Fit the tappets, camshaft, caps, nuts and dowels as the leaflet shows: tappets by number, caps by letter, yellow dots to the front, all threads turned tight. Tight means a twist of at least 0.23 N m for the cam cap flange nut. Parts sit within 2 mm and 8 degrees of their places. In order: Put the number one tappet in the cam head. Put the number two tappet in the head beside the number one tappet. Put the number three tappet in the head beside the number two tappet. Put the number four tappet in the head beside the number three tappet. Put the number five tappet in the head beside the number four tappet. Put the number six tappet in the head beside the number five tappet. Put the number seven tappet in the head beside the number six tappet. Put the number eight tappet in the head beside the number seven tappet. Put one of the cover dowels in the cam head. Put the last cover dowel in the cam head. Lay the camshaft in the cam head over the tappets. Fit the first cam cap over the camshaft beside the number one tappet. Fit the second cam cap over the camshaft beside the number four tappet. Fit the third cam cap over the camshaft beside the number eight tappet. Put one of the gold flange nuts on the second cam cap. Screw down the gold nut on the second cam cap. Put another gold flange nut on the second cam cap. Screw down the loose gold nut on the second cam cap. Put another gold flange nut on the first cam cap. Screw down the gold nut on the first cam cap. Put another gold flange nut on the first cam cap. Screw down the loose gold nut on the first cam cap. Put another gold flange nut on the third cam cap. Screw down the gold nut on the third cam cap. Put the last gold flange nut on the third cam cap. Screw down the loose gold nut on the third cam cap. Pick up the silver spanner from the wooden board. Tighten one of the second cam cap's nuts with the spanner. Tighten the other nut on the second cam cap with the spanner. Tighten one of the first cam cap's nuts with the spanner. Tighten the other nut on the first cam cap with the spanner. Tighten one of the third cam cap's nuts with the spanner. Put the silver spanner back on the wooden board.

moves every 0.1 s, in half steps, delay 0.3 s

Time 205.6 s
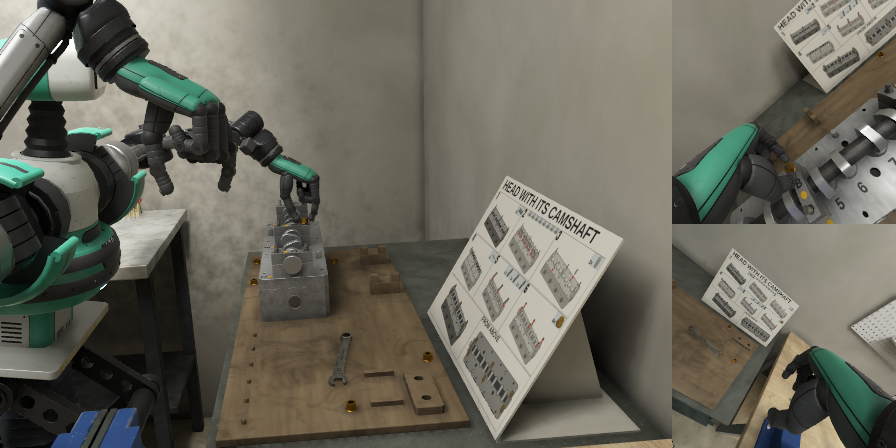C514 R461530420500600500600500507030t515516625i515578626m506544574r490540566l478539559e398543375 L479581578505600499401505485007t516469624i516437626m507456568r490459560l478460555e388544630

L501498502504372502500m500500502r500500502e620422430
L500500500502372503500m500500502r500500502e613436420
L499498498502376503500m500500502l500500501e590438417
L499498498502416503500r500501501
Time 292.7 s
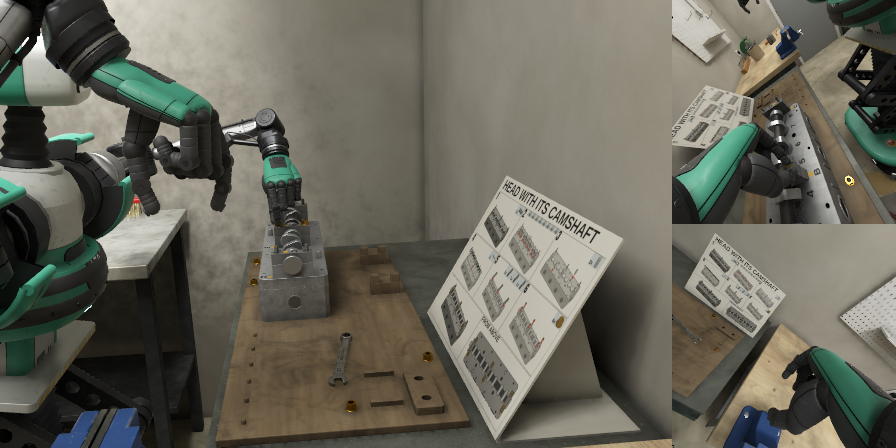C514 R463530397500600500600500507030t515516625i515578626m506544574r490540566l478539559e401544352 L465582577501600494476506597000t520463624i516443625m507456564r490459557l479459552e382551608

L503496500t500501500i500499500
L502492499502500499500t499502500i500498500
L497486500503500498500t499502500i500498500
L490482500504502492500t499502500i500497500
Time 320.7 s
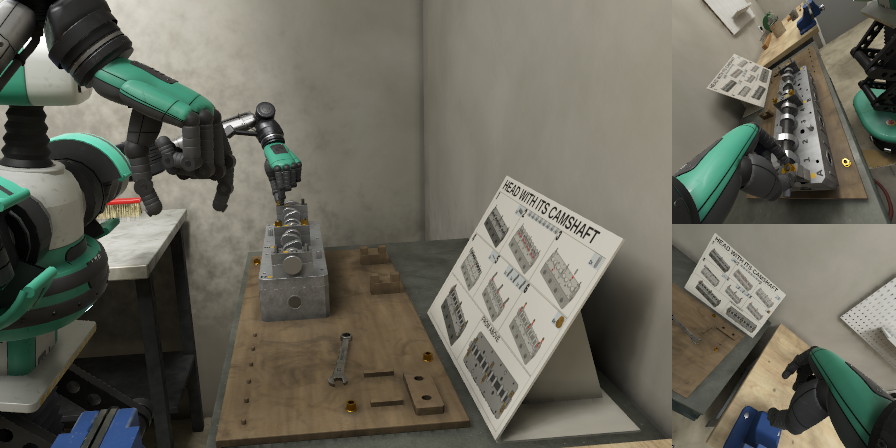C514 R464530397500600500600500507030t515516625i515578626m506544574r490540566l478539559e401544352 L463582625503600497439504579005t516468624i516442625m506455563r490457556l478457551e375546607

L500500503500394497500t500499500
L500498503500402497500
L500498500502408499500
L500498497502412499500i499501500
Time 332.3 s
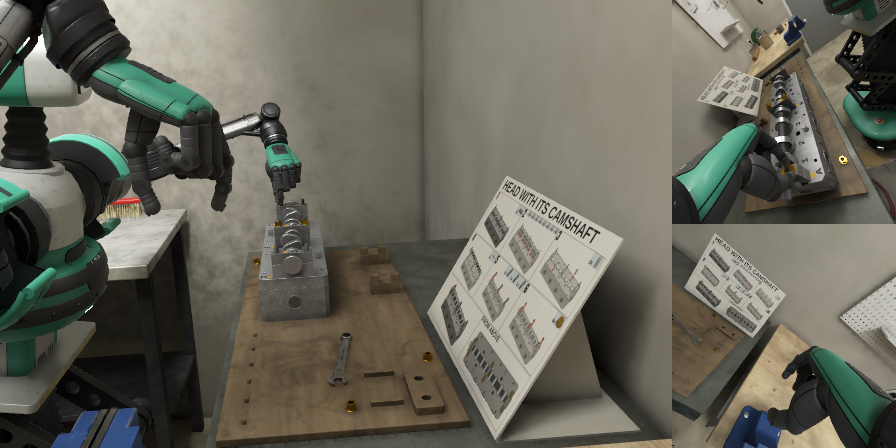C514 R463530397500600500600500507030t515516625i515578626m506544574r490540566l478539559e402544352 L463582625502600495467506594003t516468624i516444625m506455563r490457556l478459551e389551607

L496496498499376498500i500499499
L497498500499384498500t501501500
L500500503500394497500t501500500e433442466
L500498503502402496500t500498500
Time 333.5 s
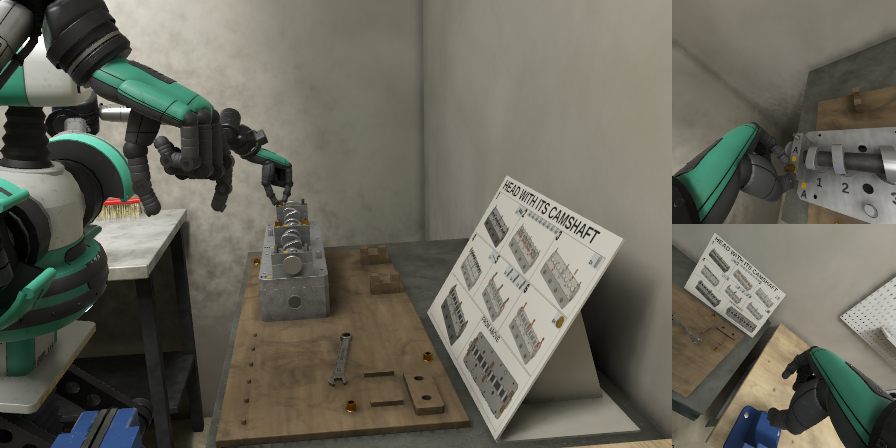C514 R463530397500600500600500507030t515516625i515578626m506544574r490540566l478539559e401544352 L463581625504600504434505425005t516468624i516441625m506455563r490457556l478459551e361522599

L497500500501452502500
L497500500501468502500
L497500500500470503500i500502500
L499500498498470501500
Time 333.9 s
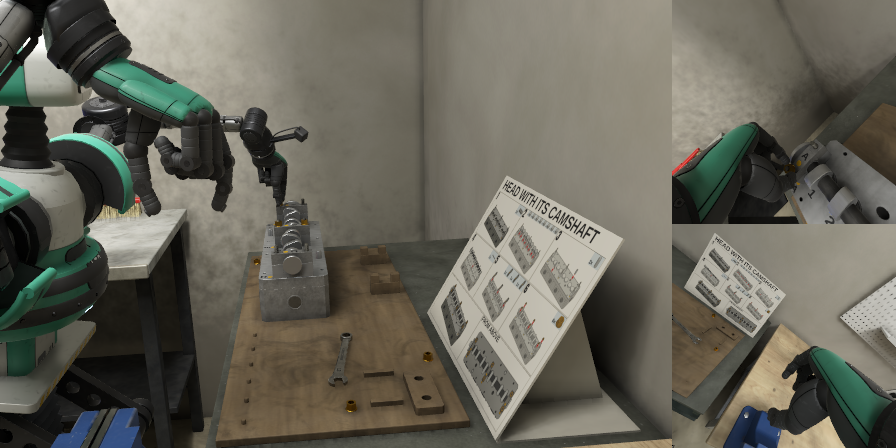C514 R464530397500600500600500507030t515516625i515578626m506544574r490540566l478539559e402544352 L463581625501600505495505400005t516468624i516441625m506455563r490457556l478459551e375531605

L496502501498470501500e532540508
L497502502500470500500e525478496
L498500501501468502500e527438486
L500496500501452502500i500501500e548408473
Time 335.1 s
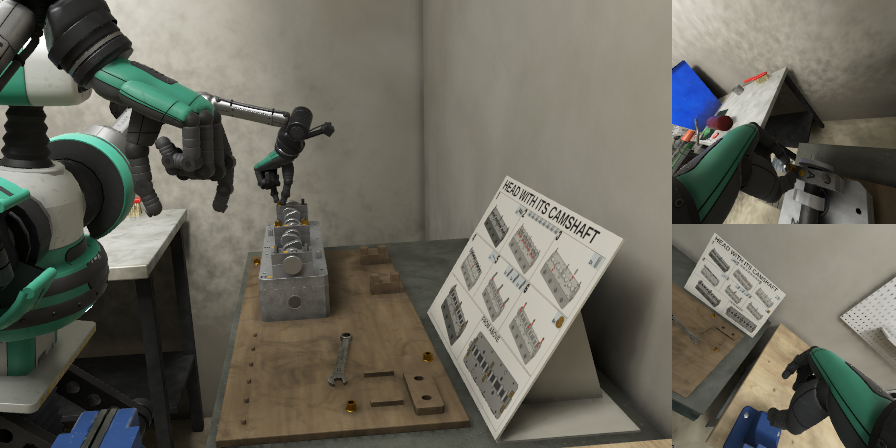C514 R464530397500600500600500507030t515516625i515578626m506544574r490540566l478539559e402544352 L462581625496600504568506427006t516469624i516441625m506455563r490457556l478459551e398516596

L502504499499500498500r500502508e504492495
L500506497i500499500e505486491
L500502497499506498500t501495499i501504498r499500500e501486492
L500500500500544500500t501490498i501509497m500500497r500500497l500500497e464494505
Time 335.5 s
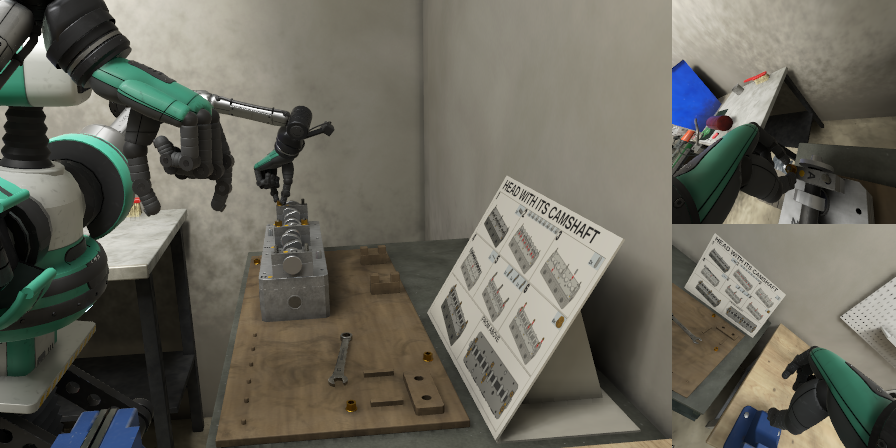C514 R463530397500600500600500507030t515516625i515578626m506544574r490540566l478539559e402544352 L462581625496600504568506426005t515470624i516442625m507457573r490460565l479461558e399515596

L500498503500590500500t501488497i502512496
L500498500502618499500m500500497r500500497e385508518
L499498498502622499500t501489497m500500497r500500497l501499498e380502505
L499498498502624499500m500500497l501499498
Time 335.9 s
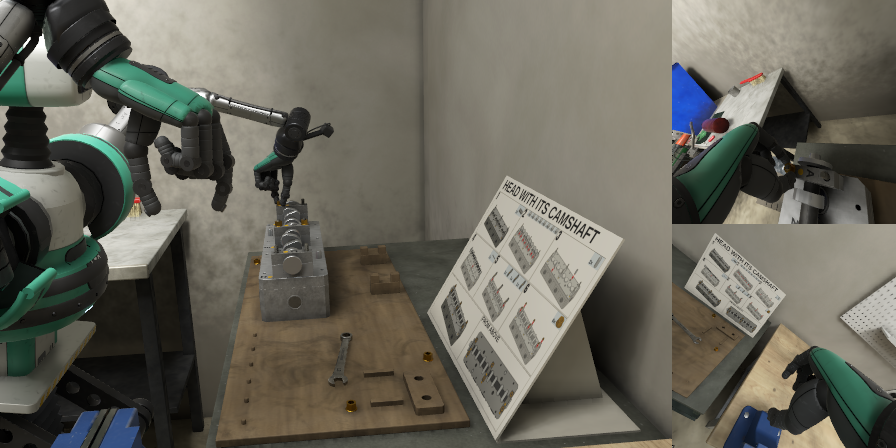C514 R464530397500600500600500507030t515516625i515578626m506544574r490540566l478539559e402544352 L462582625497600504552505415002t515467623i516443625m507457572r490460564l479461558e391514597

L502498499500624500500t500489497m500500497r500500497l501499498e390494479
L500498500502614499500m500500497l500500498
L499498498502598499500t500490497i502511496m500500497r500499497l500500498e431520490
L500498500500590500500
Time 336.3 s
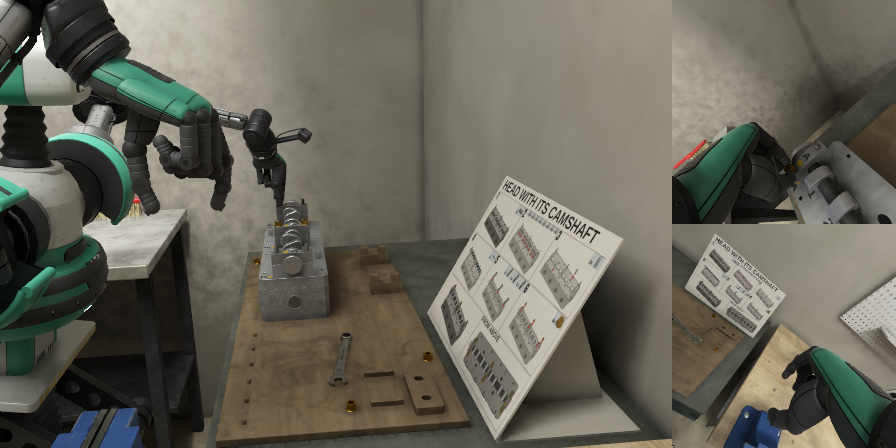C514 R463530397500600500600500507030t515516625i515578626m506544574r490540566l478539559e401544352 L462582625502600505469505405001t516466624i516443625m507457568r490460561l479460555e368514597

L500500500499586498500t500491497m500499497r500499498l500499498
L500498503499582498500e473580524
L500498500500582500500
L500500500500590500500t501491497m500499499r499499499l500499499
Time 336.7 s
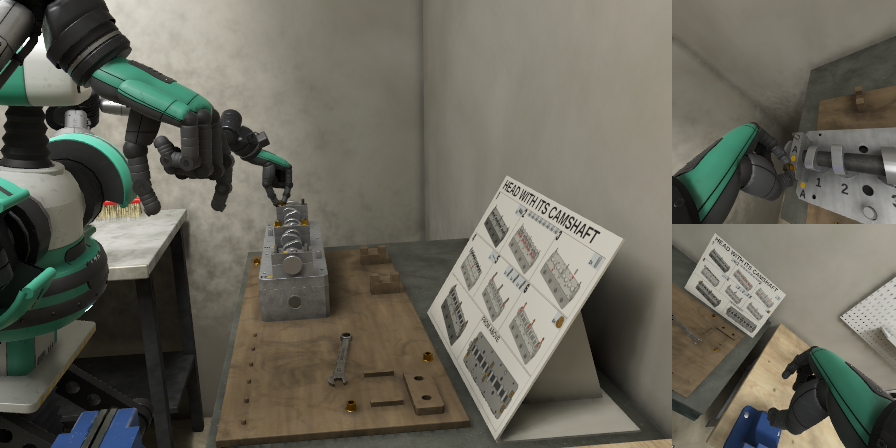C514 R463530397500600500600500507030t515516625i515578626m506544574r490540566l478539559e401544352 L462582625504600503415505447001t515466623i517443625m507456565r490459558l479460553e357520596

L500498500502596499500
L500498500502604499500
L502500499500616500500r500498499
L502500499500624500500
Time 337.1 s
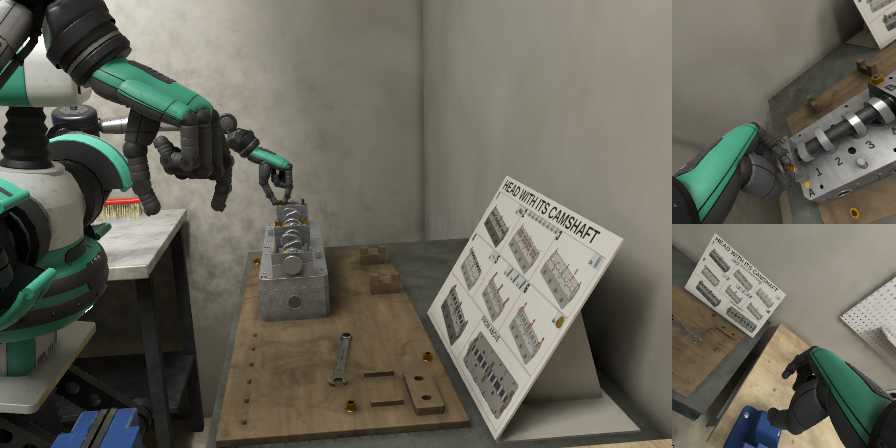C514 R463530397500600500600500507030t515516625i515578626m506544574r490540566l478539559e402544352 L462582625505600500400505504002t515466623i517443625m507455563r490458556l478458551e358536602

L500500500500628500500
L500498500500608500500
L499500498501564502500
L499498498501522502500
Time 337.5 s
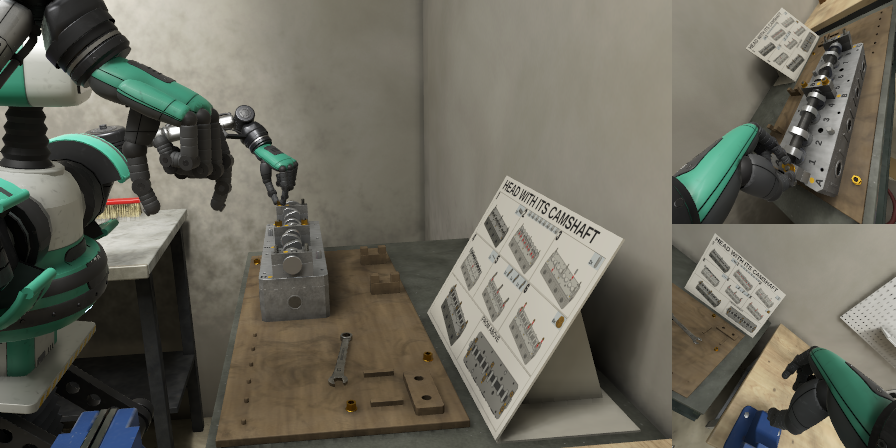C514 R463530397500600500600500507030t515516625i515578626m506544574r490540566l478539559e402544352 L463582625504600496434506575002t516466624i517443625m507455563r490457555l478458551e380548608

L497498500
Lt500492498i500506498
L500498500501482502500t500496499i500504499
L500496500501436502500t500499500i500501500
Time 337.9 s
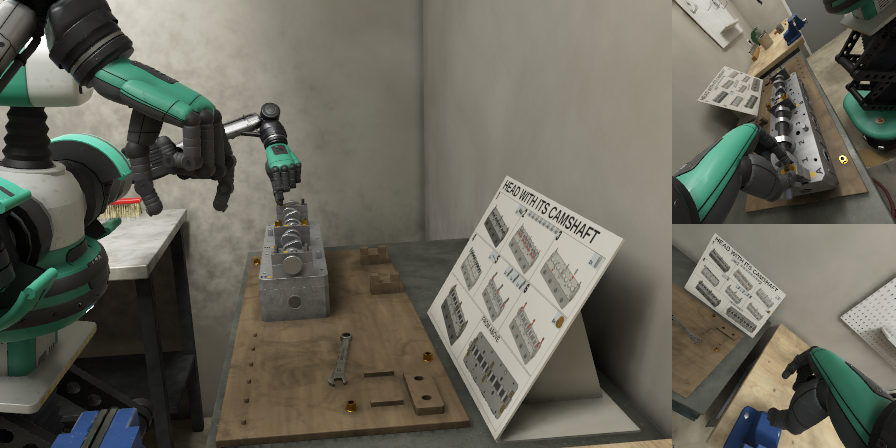C514 R463530397500600500600500507030t515516625i515578626m506544574r490540566l478539559e402544352 L463582625503600494468506594003t516467624i517444625m507455563r490457555l478458551e390552607

L498496501501394502500t500501500i501500500
L494496499500376500500t500501500i500499500e357442482
L496496498499376498500i500499499
L498498501499384498500
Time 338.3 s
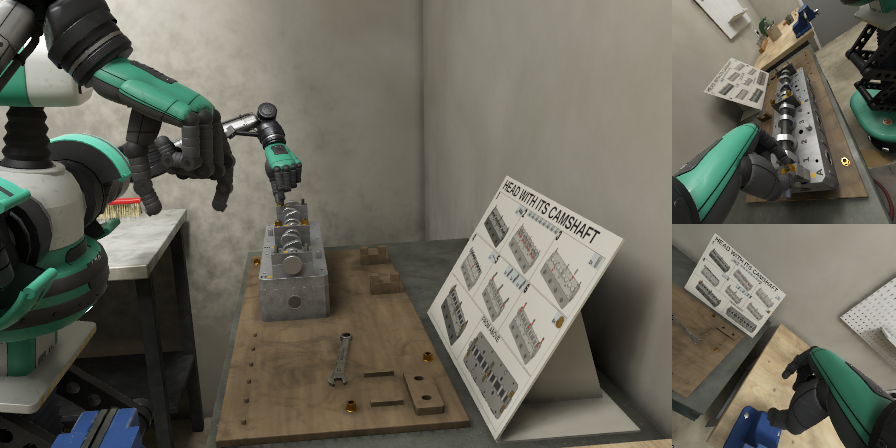C514 R464530397500600500600500507030t515516625i515578626m506544574r490540566l478539559e402544352 L463582625503600496443505582005t515468624i517443625m507455562r490457555l478458551e377546607

L500500503500392497500
L500500503502400499500t500499500
L500498500502406499500e479430470
L500498500502410499500
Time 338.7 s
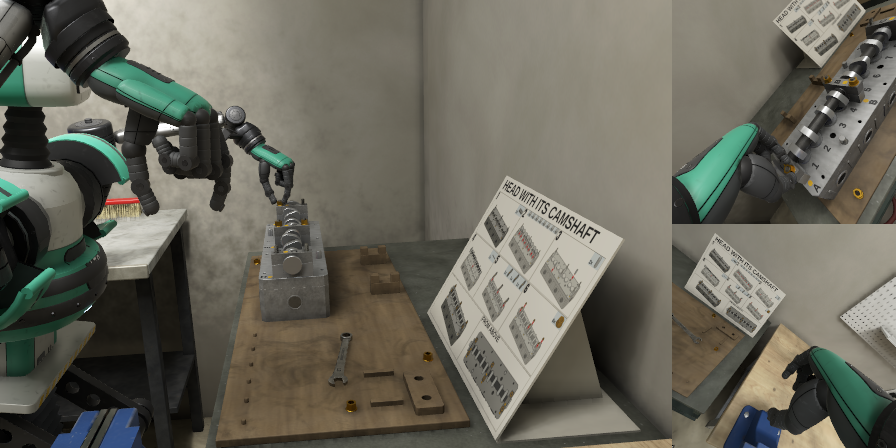C514 R463530397500600500600500507030t515516625i515578626m506544574r490540566l478539559e402544352 L462582625504600499401504513006t516469624i517441625m507455563r490457555l478458551e357535602

L500498500502412499500i500501500e516454488
L500498500502410499500e528480504
L502500499502406499500i500502500
L502500499500394500500
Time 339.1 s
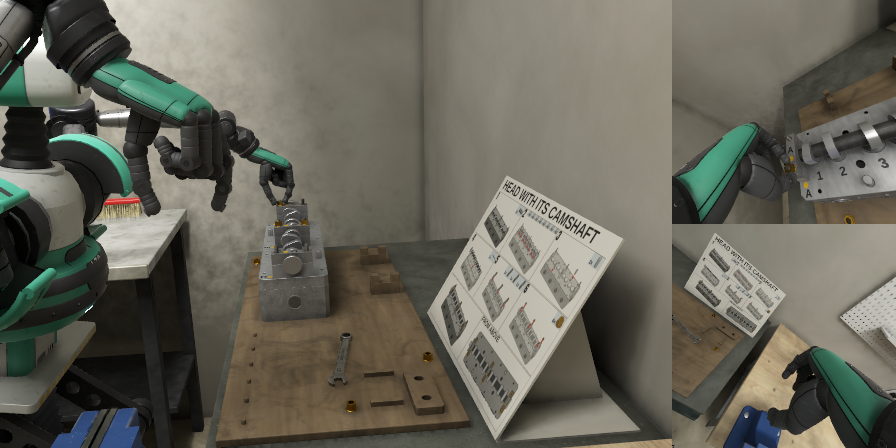C514 R463530397500600500600500507030t515516625i515578626m506544574r490540566l478539559e402544352 L462582625504600502413505451006t516468624i517440625m507455562r490457555l478458551e357523597

L500500500500390500500i500502500
L500500500500414500500
L498502501500446500500
L497502500500464503500
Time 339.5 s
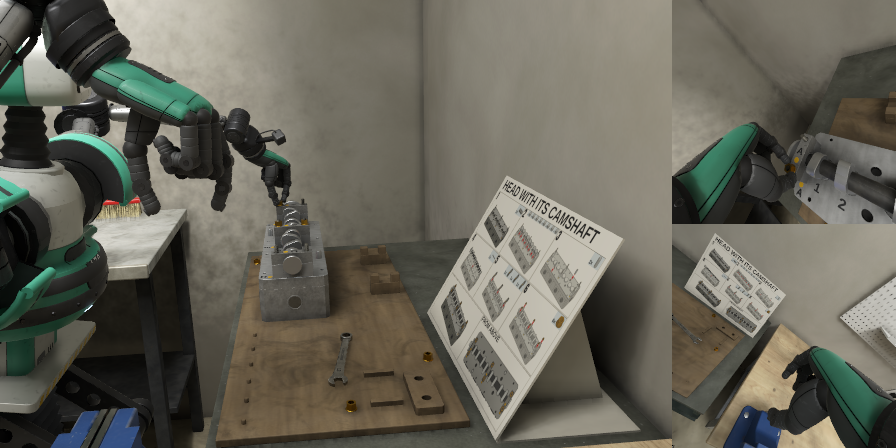C514 R463530397500600500600500507030t515516625i515578626m506544574r490540566l478539559e401544352 L463581625502600505473505404005t516468624i517441625m507455562r490457555l478458551e369526602

L497500500500468503500
L499500498498470501500i500502499
L496502501498470501500e529536508
L494502502500468500500i501502499e526472495
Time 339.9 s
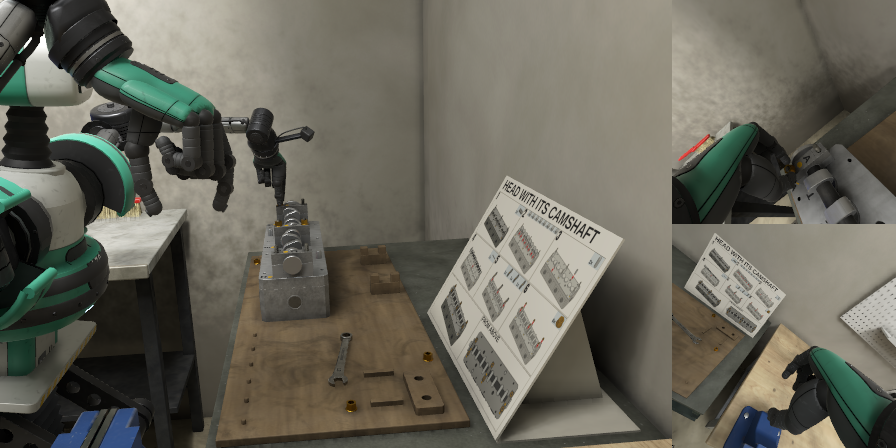C514 R463530397500600500600500507030t515516625i515578626m506544574r490540566l478539559e401544352 L463581625501600506502506400006t516468624i517441625m507455562r490457555l478458551e378535606

L496500501501468502500e529432485
L500496500501452502500e549406472
L500498500500432500500t500498499i499499500e574400458
L504498499500422500500t500497499e587406445
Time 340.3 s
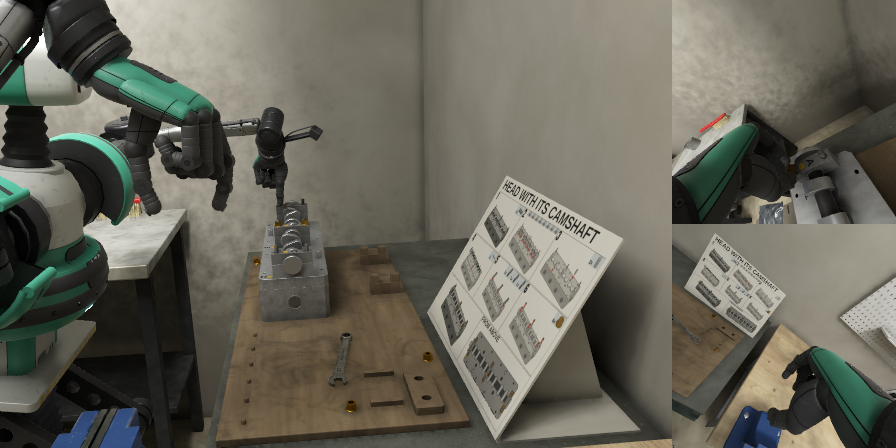C514 R464530397500600500600500507030t515516625i515578626m506544574r490540566l478539559e401544352 L462582626499600505524505403006t516470624i517442624m507455562r490457555l478458551e384533605

L504498499500444500500t501497499
Lt501497499e528478481
hold
L496498501i501501500
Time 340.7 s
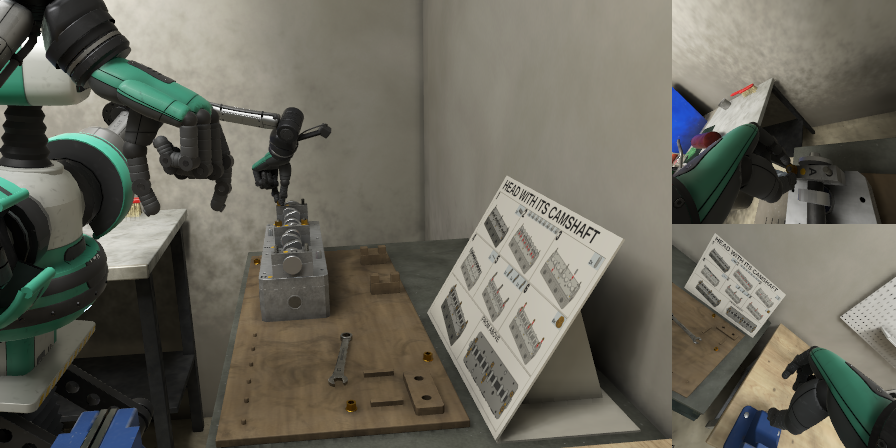C514 R463530397500600500600500507030t515516625i515578626m506544574r490540566l478539559e402544352 L462582625496600505564506423006t515469624i517442624m507455562r490457555l478458551e398516597

Lt499501501i499499501m499502512r500503510l501503509
L500502500t499502501i499501501r500503511
L502504499499500498500i499503501
L502504499i500505500
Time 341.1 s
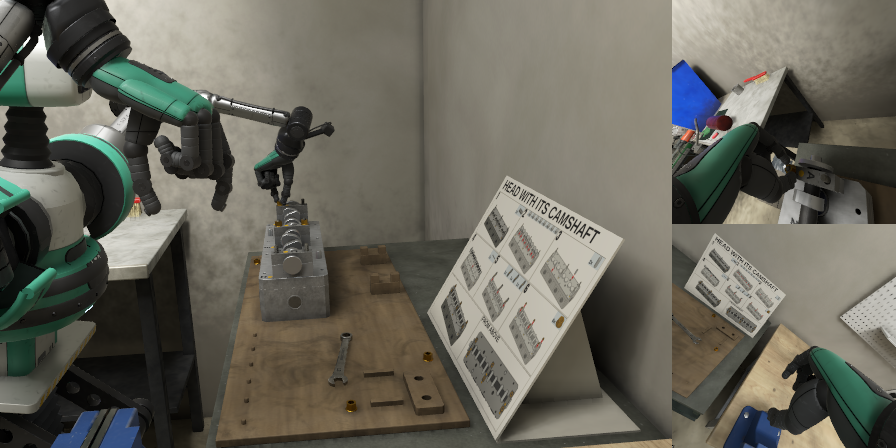C514 R463530397500600500600500507030t515516625i515578626m506544574r490540566l478539559e402544352 L462581625496600504568506426005t516469624i517441625m507455563r490457556l478458551e399515596

L500502497499504498500t500497500i500503499
L499502498500542500500t500492498i501507497m500500499r500500499l500500499
L500500500500586500500t501488496i502512495m501500497r500500497l500500497e419504517
L500498500500614500500t501488496i502513495l501500497e391502513
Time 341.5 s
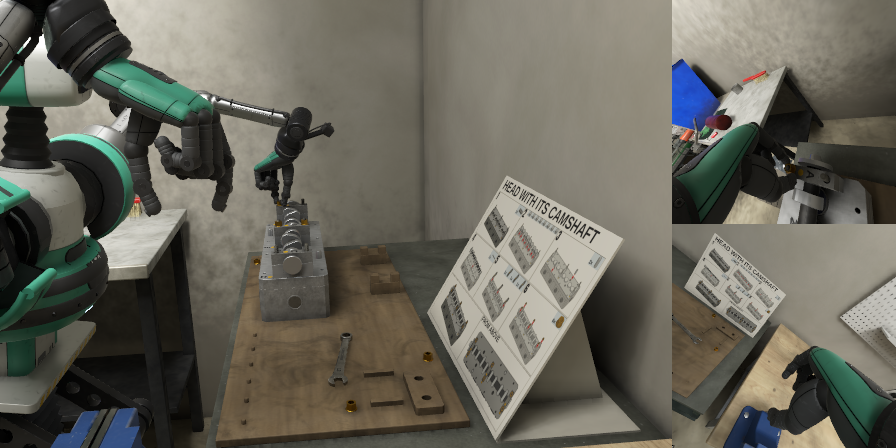C514 R463530397500600500600500507030t515516625i515578626m506544574r490540566l478539559e402544352 L462582625497600504568505426006t515470625i516442626m506457574r490460566l479461560e398516596

L500496500502618499500m500500497r500500497e384496501
L500498500502620499500m500500497r500500497l501499498
L500498497502622499500m500500497l500500498e392488478
L500498497502616499500m500500497r500500497l500500498
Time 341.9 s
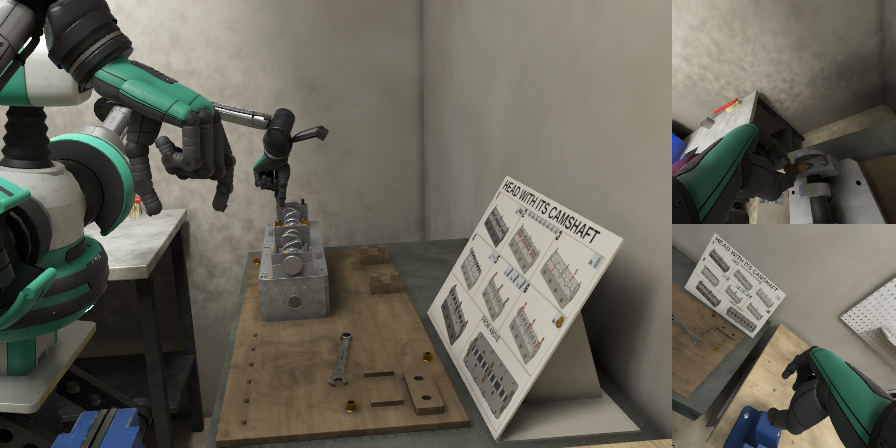C514 R463530397500600500600500507030t515516625i515578626m506544574r490540566l478539559e401544352 L462582625499600504515505401002t516467624i516443625m507457572r490460563l479461557e380516599

L499496498502602499500m500500497l500500498
L499496498500592500500m500500497r500499497l500499498
L500496500500586500500
L500496500499582498500m500500497r500499498l500499498e469576522
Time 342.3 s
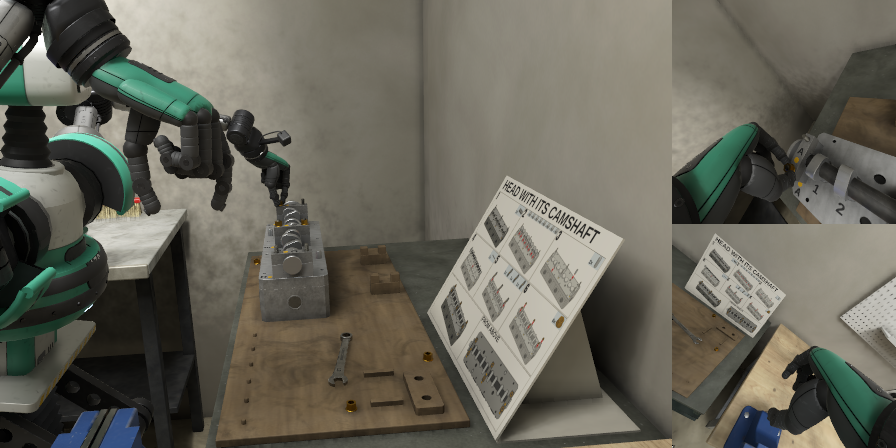C514 R463530397500600500600500507030t515516625i515578626m506544574r490540566l478539559e401544352 L462582625503600504438505422001t516466624i516443625m506456568r490460560l479461554e361516595

L499496498499582498500e482596532
L499498498500588500500
L500498500500596500500t500490497m500499498r500499499l500499499
L500498500500602500500
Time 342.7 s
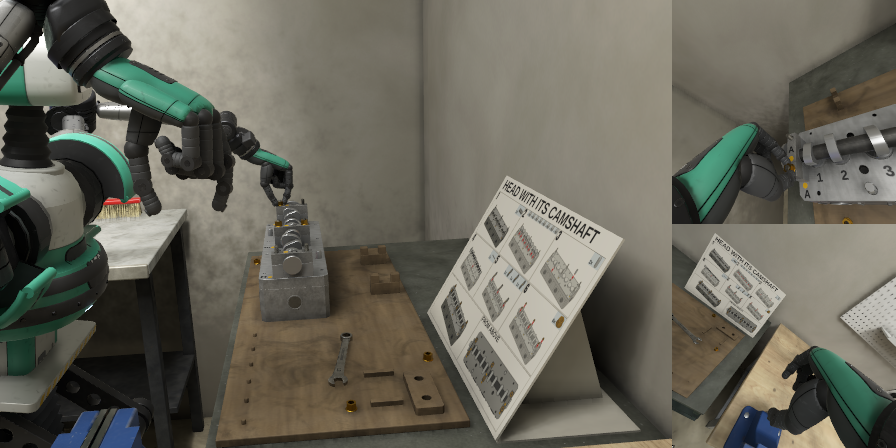C514 R464530397500600500600500507030t515516625i515578626m506544574r490540566l478539559e402544352 L462582625505600502405505470001t516466624i516443625m507456565r490459557l478459552e355529599

L500496497502614499500
L502498499502622499500r499499499
L500498500502626499500
L500498500500616500500
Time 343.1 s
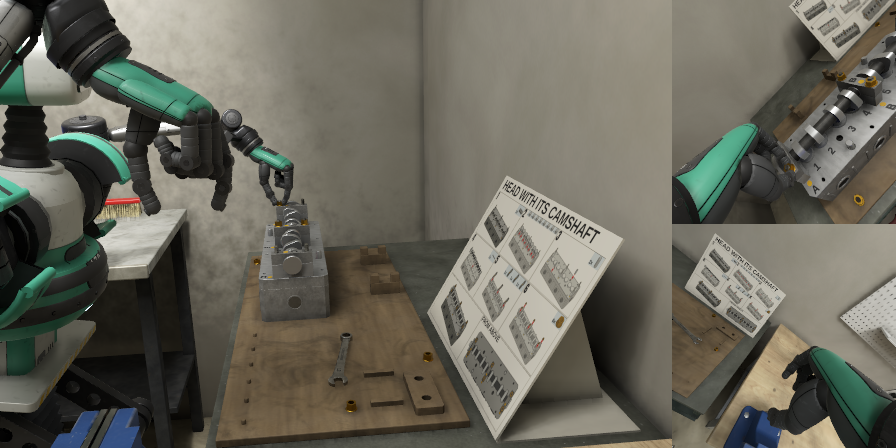C514 R463530397500600500600500507030t515516625i515578626m506544574r490540566l478539559e401544352 L463582625505600498407505535002t516466624i516443625m507455562r490458556l478458551e365542605

L499498498498574501500
hold
hold
Lt499490497i502509497
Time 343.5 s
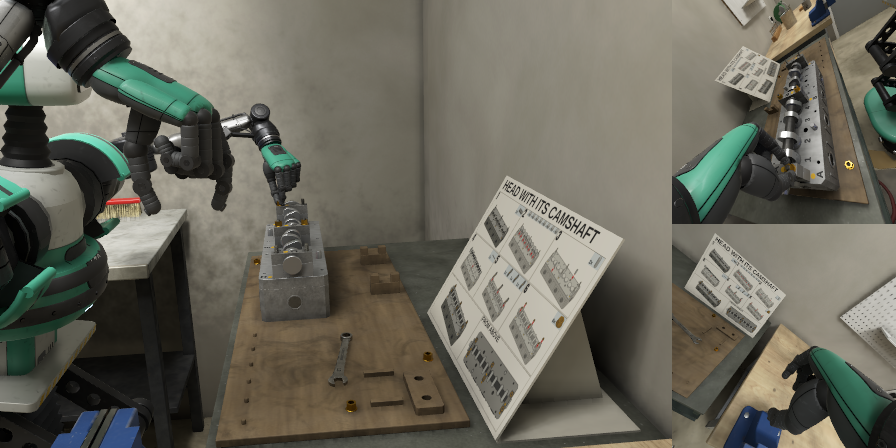C514 R464530397500600500600500507030t515516625i515578626m506544574r490540566l478539559e401544352 L463582625503600495463506593002t517467624i516444625m507455562r490457556l478458551e389551607

L498498501503500500500t498494498i501505498
Lt499496499i501504499m500500502r500500501l500500501
L500496500501470502500t500498499i500502499m500500501
L498494501501420502500t501500500i500501500m500500499r500500499l500500499
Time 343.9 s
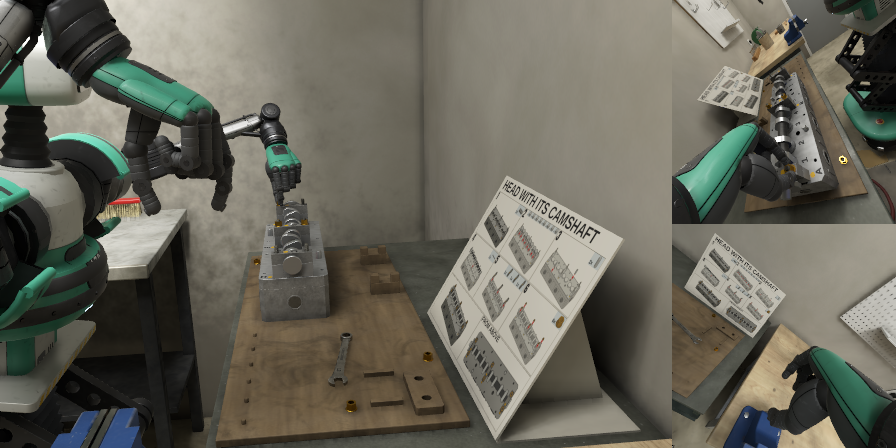C514 R463530397500600500600500507030t515516625i515578626m506544574r490540566l478539559e401544352 L463582625502600494467506594003t516467624i516444625m507455562r490457556l478458551e390551607

L496494501500386500500t500501500i499500500m500500499r500500499l500500499e360450492
L494494499499374498500t500501500i499499500
L497498500498378497500t500502500i500499499
L498500501499386498500i500500499
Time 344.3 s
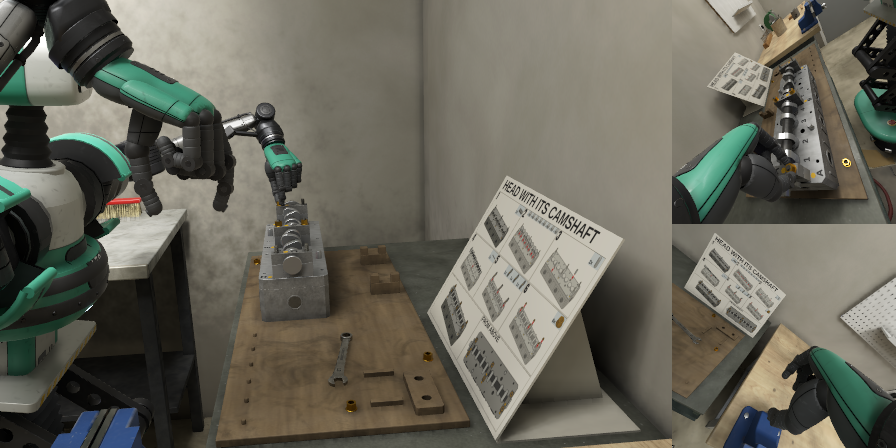C514 R464530397500600500600500507030t515516625i515578626m506544574r490540566l478539559e401544352 L463582625503600497438504578005t516468624i516442626m507455563r490457556l478458551e375546607

L500500500502396499500t501500500
L500498500502404499500t500498500
L500498500500410497500
L500500500502414499500t500499500
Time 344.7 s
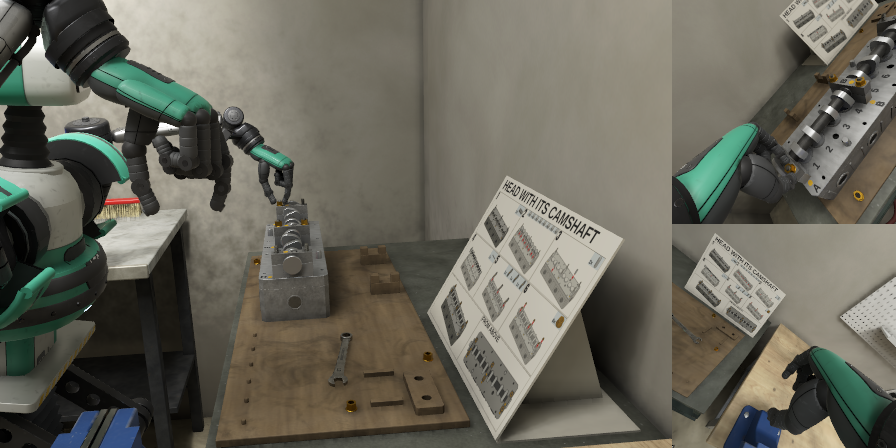C514 R463530397500600500600500507030t515516625i515578626m506544574r490540566l478539559e401544352 L462581625505600499400505508007t516470624i516440625m507455562r490458556l477458550e356534601

L500500497502414499500e521458491
L502500499500412500500
L502500499500404500500
L502502499500390500500
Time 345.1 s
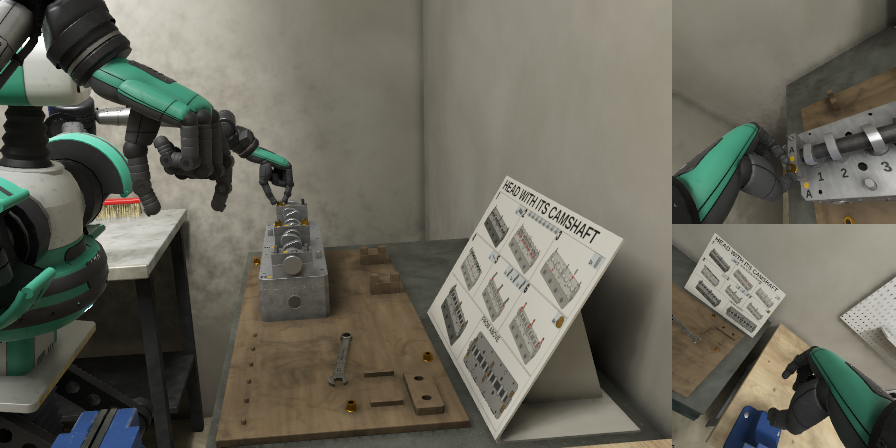C514 R463530397500600500600500507030t515516625i515578626m506544574r490540566l478539559e401544352 L462581625504600503415505448006t516468624i516440625m507455562r490458556l477458550e357521597

L500500500500390500500i500499500m500500501r500500501l501500501
L498500501500414500500
L498500501501438502500
L498500501500452503500
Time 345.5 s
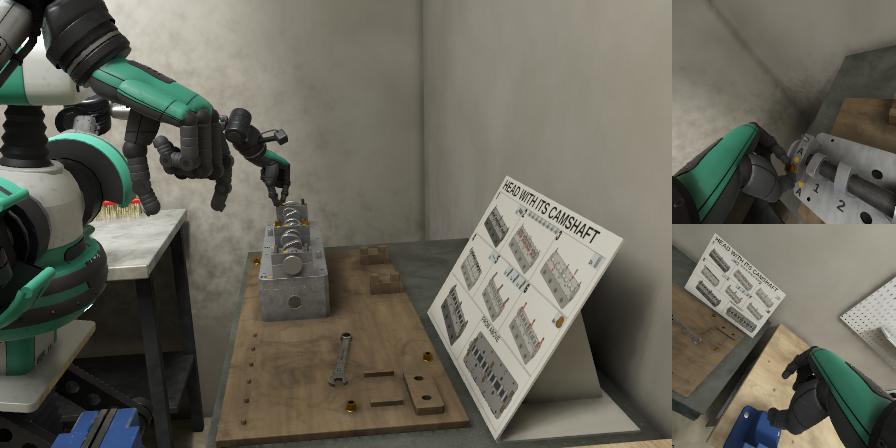C514 R463530397500600500600500507030t515516625i515578626m506544574r490540566l478539559e401544352 L463581625503600505468505405006t516468624i516440625m507455562r490458556l477458550e370524602

L496502501498454501500i500499500m500501501r500501501l500501501e549554515
L494502502498454501500t500501500i500498500m500502504r500500502e544516504
L495500504500446503500t499501500m500501503r500502506l501502503e550452486
L498498501501432502500m500500503l501501502e569400464
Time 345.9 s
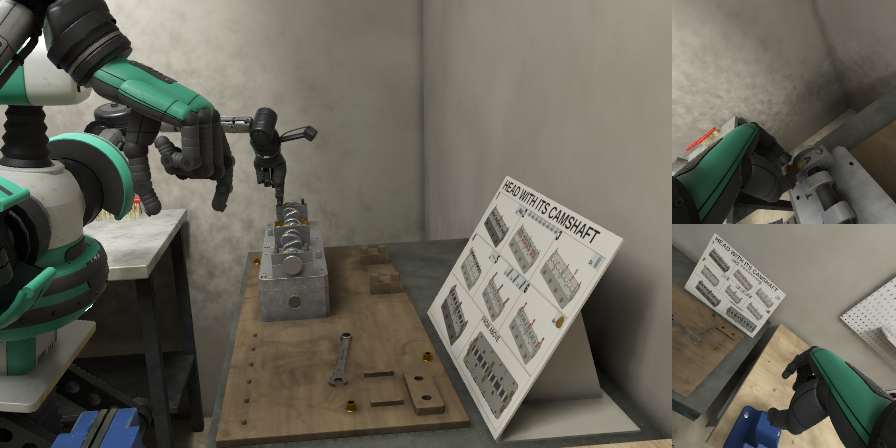C514 R463530397500600500600500507030t515516625i515578626m506544574r490540566l478539559e401544352 L463581625500600505511505401006t516468624i516439625m507455563r490458557l478458551e381535606

L500498497501422502500m500500502r500501504l500500502e585394449
L502498496500438500500t500498500m500500502l500500502e570428456
L503498498499468498500m500500502
Lm500500502r500500501l500500502
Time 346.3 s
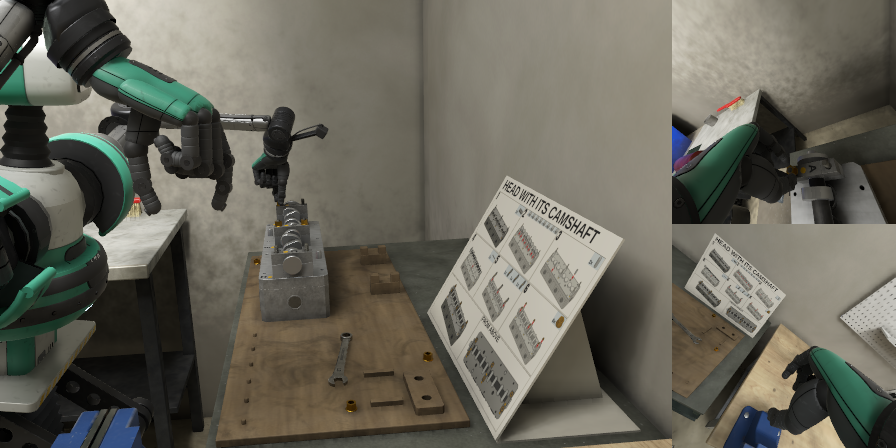C514 R463530397500600500600500507030t515516625i515578626m506544574r490540566l478539559e401544352 L462582626497600505551506414009t515471624i516437625m507457567r490460562l478460554e394521600

Lm499500502r500500502
Lm499500502l500500502
Lm500500502
Li500502500m500500504r500500501l501501502
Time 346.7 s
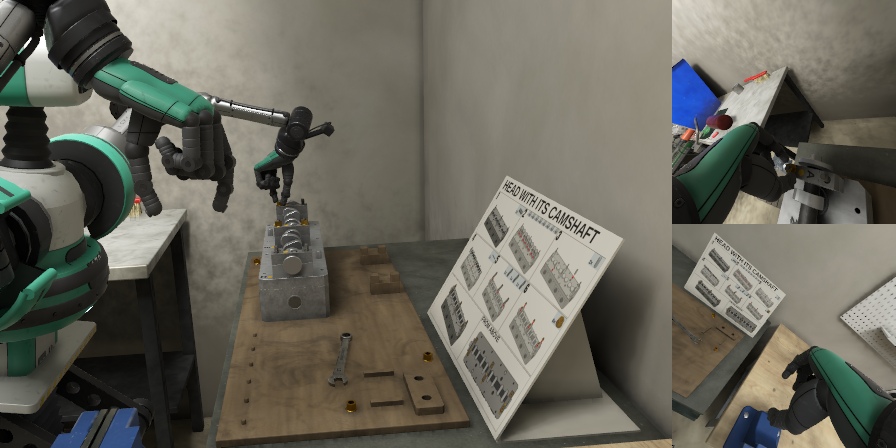C514 R464530397500600500600500507030t515516625i515578626m506544574r490540566l478539559e402544352 L462582625497600504568505427007t515469624i516437625m507457570r490460564l478460557e398517597

L500502500i500504500l501501502e505494496
L502504499e507488492
L502504499i500504500e505486491
L500502500498512501500e496490495
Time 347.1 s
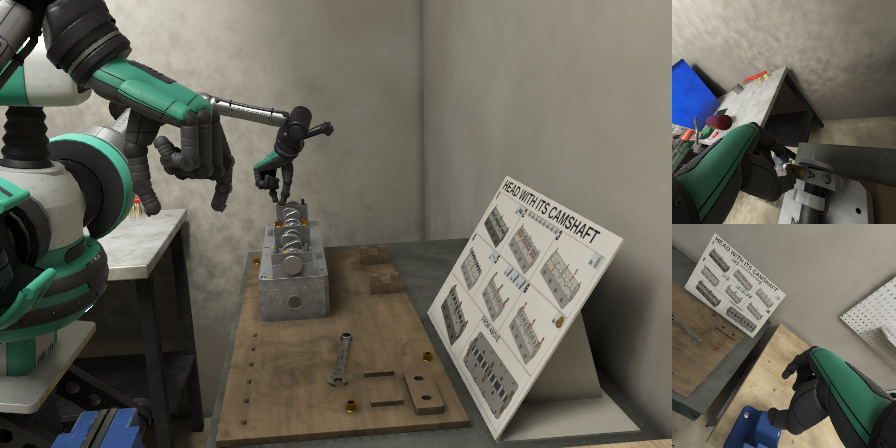C514 R464530397500600500600500507030t515516625i515578626m506544574r490540566l478539559e402544352 L462582625497600504568505427006t515469624i516438625m506457573r490460566l478461559e398517597

L498500501500552500500t500496499i500503499m500499499l500500499
L498498501500594500500t501491498i501507497m500500497r500500497l500499498e408506518
L499498498500616500500t501487497i502511496m500500497l501500497e384510517
L499498498502620499500m500500497r500500497l501499497e382502501
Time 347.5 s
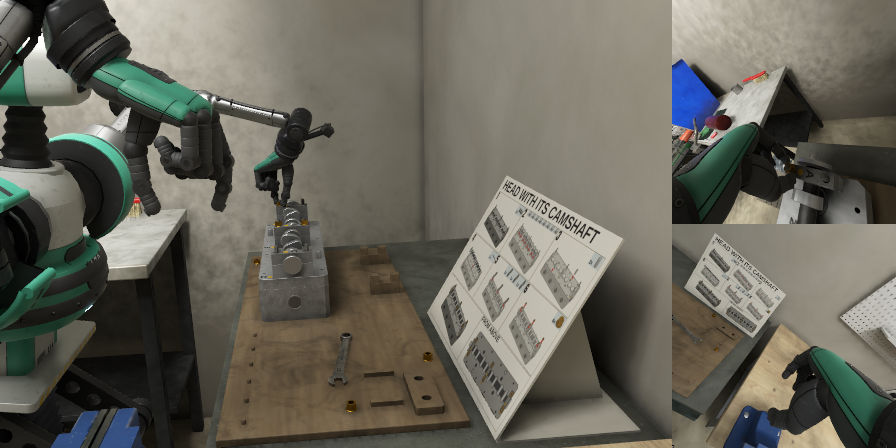C514 R464530397500600500600500507030t515516625i515578626m506544574r490540566l478539559e401544352 L462582625497600504557505418004t515468624i516442625m506457574r490460566l479461559e395515597

L500498500502622499500t500488496m500500497r500500497
L500498500500622500500i502511496m500500497r500500497l501500498e393490477
L500498500500610500500m500500497r500500497l500500498
L498498501500598497500t500490497m500500497r500500497l500500498e431516490
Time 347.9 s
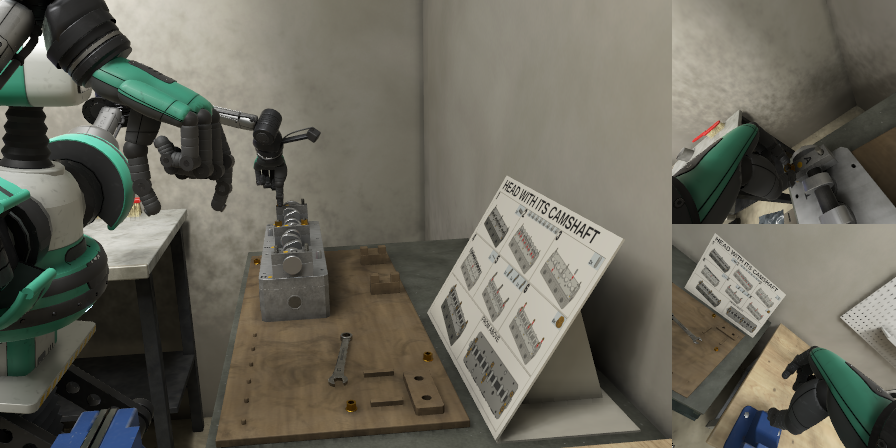C514 R463530397500600500600500507030t515516625i515578626m506544574r490540566l478539559e402544352 L462582625501600505489505401001t516466624i516443625m506456571r490460563l479460556e372516598

L500498500500592497500
L500498500500588497500m500500497r500499497l500499498e463552511
L500498503500584500500e476582524
L500498500500584500500e491594530
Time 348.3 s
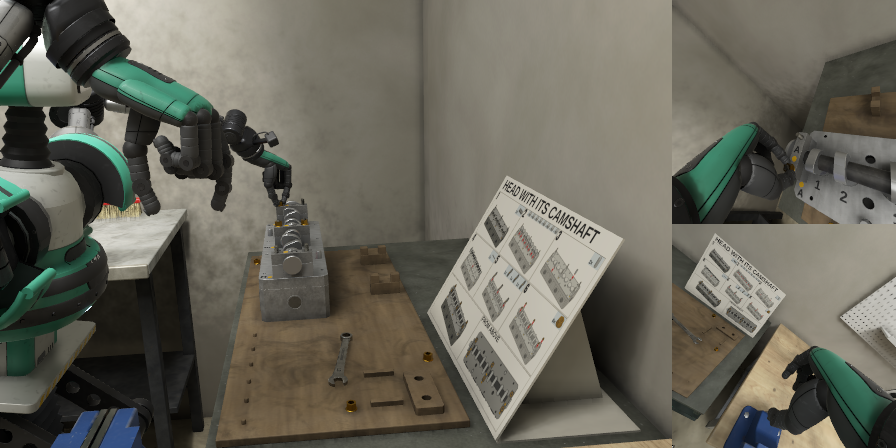C514 R463530397500600500600500507030t515516625i515578626m506544574r490540566l478539559e401544352 L462582625504600503424505436001t516466624i516442625m506456567r490460559l479460554e358518596

L500498500500590500500m500499498r500499499l500499499
L500498500502596499500
L500498500502604499500
L502498499500614500500r499498499
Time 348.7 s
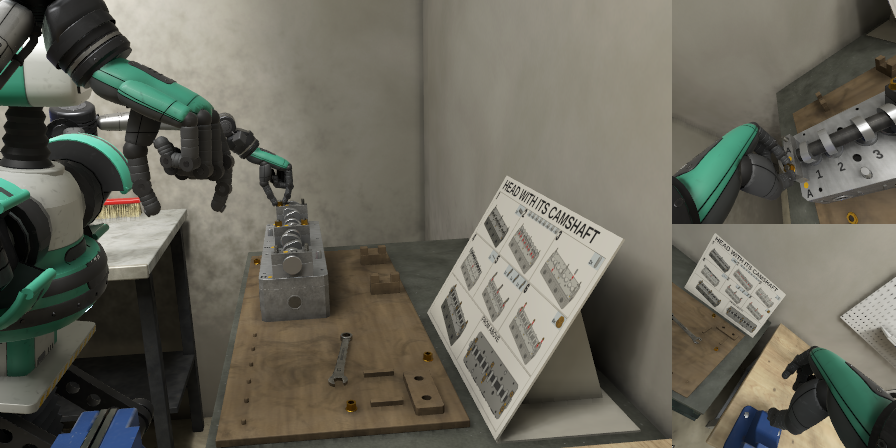C514 R463530397500600500600500507030t515516625i515578626m506544574r490540566l478539559e402544352 L462582625505600500401505489001t515466624i516443625m506456565r490459557l478459552e356535601

L502498499500622500500
L500498500500624500500
L500500500500596500500
L499500498501556502500t497488496
